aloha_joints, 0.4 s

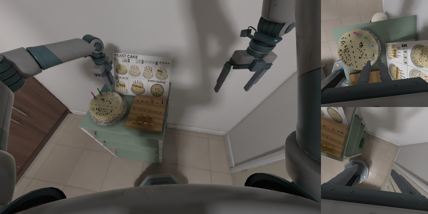R joints 141 -16 144 122 -129 -44 -63, 491 -346 333, -1 0 -100, 0 -100 0, 128. L joints 87 37 -96 77 89 -81 118, 712 281 177, 0 0 -100, 98 -22 0, 28. Torso joints 856. Base. Camera 130 -2 712, 59 -4 -81, -6 -100 0
[1.518, 0.642, -1.679, 1.343, 1.559, -1.422, 2.056, 0.22, 2.467, -0.284, 2.522, 2.121, -2.254, -0.774, -1.098, 1.00, 0.856, 0.000, 0.000, 0.000]

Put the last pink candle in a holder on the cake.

[1.497, 0.492, -1.692, 1.395, 1.531, -1.406, 2.262, 0.22, 2.463, -0.282, 2.526, 2.123, -2.248, -0.766, -1.103, 1.00, 0.859, 0.000, 0.000, 0.000]
